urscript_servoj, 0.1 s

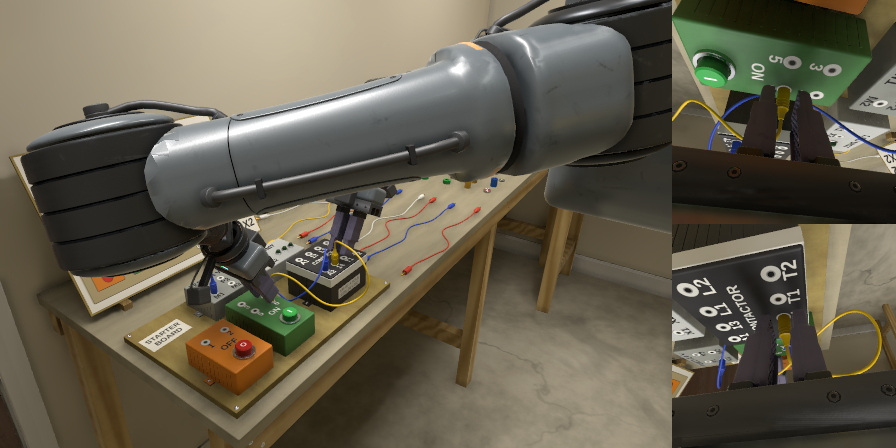R joints 79 30 -97 104 -52 -2 70, 436 13 934, -1 49 -87, -100 -1 0, 17. L joints 75 51 -95 98 -54 10 46, 481 170 905, 0 -50 -87, 100 1 0, 18. Torso joints 615. Base. Camera -19 642 1353, 54 -72 -43, -80 -60 0
servoj([1.3858, 0.5283, -1.6955, 1.8224, -0.9080, -0.0396, 1.2188]) # right
rq_move(208) # right
servoj([1.3132, 0.8890, -1.6537, 1.7079, -0.9365, 0.1732, 0.8022]) # left
rq_move(207) # left
set_torso([0.615])
set_base([0.000, 0.000, 0.0000])

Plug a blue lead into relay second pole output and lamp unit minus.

servoj([1.4281, 0.5799, -1.6721, 1.8773, -0.9319, -0.0086, 1.1799]) # right
rq_move(194) # right
servoj([1.3579, 0.9292, -1.6255, 1.7487, -0.9910, 0.2020, 0.8202]) # left
set_base([0.000, 0.000, -0.0002])
